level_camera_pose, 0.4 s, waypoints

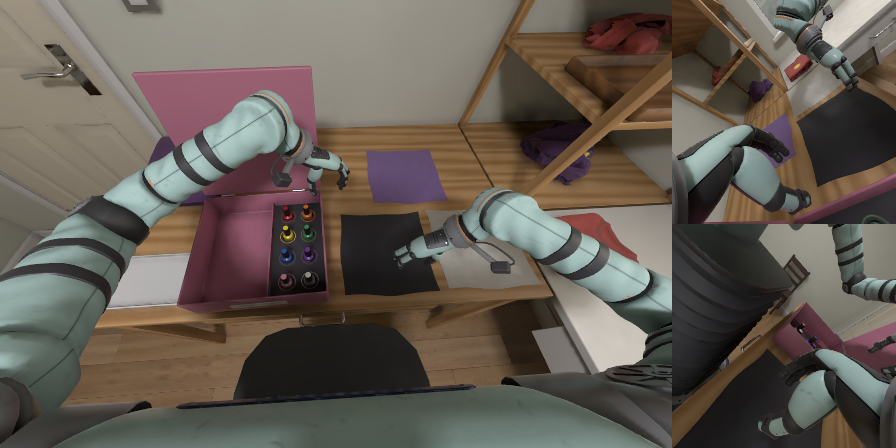R 182 483 194, 1 100 0, -100 1 -4, 50, tips 13 8 105, 18 71 105, 3 71 106. L -16 390 337, 0 100 0, -94 -1 -35, 48, tips 13 -9 105, 17 -69 106, 4 -70 105. Base. Head -3 52. Camera 590, 0 85 52, 100 -1 0
R546621299501600500400501496050t500500500i500500500m500500500 L496597334500600500406499465048t500500500i500500500m500500500 B500500500 E500500

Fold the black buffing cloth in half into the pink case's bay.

R538633297500600500400500496050 L518604337500600500400500495049i500499500m500501500 E499500
